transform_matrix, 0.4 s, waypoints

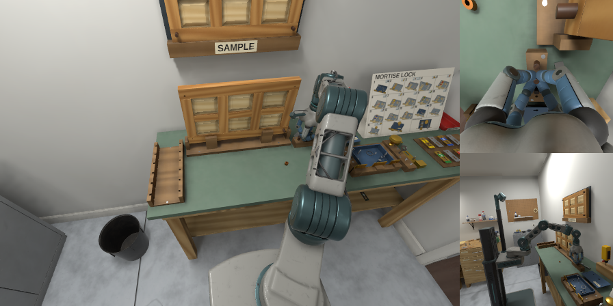R 638 -302 3, 0 0 -100, 71 -70 0, 6, tips 0 -12 157, 12 0 157, 0 13 157, -13 0 157. Base. Head -9 49. Camera 18 151 657, 65 -10 -75, -15 -99 0
matrix: 0.705 0.709 -0.001 0.638 0.709 -0.705 -0.004 -0.302 -0.004 0.002 -1.000 0.003; gripper: 0.006; thumb: 0.000 -0.012 0.157; index: 0.012 0.000 0.157; middle: 0.000 0.013 0.157; ring: -0.013 0.000 0.157
base: 0.000 0.000 0.000
head: -0.149 0.848

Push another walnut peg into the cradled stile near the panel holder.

matrix: 0.705 0.709 -0.001 0.638 0.709 -0.705 -0.004 -0.302 -0.004 0.002 -1.000 0.040; gripper: 0.000; thumb: 0.000 0.002 0.149; index: -0.010 0.000 0.144; middle: 0.000 -0.009 0.144; ring: 0.009 0.000 0.144
